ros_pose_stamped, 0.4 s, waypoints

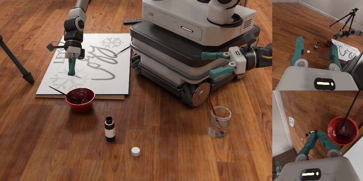R 541 -142 174, 50 57 -65, -8 -72 -69, 0. L 355 342 353, 80 -59 -13, -59 -81 8, 72. Camera 990 768 798, -52 -62 -59, -76 65 -1
right_pose: {position: {x: 0.5415, y: -0.1425, z: 0.1744}, orientation: {x: -0.898, y: 0.132, z: -0.229, w: 0.352}}
right_gripper: {position: 0.0000}
left_pose: {position: {x: 0.3547, y: 0.3421, z: 0.3528}, orientation: {x: 0.724, y: -0.208, z: 0.616, w: 0.231}}
left_gripper: {position: 0.0720}

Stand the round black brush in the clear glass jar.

right_pose: {position: {x: 0.5676, y: -0.2255, z: 0.1690}, orientation: {x: -0.926, y: 0.232, z: -0.121, w: 0.271}}
right_gripper: {position: 0.0320}
left_pose: {position: {x: 0.3547, y: 0.3421, z: 0.3527}, orientation: {x: 0.723, y: -0.208, z: 0.617, w: 0.231}}
